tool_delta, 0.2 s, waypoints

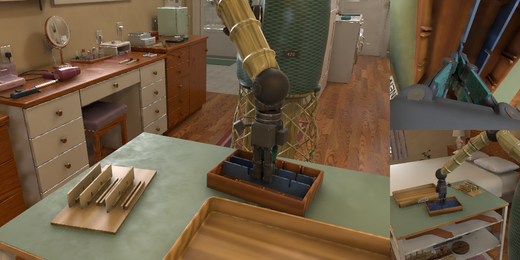R 177 450 791, 0 100 -1, 55 1 84, 3. Camera 500, 0 38 92, 100 1 0

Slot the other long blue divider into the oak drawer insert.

R500500506500500500497
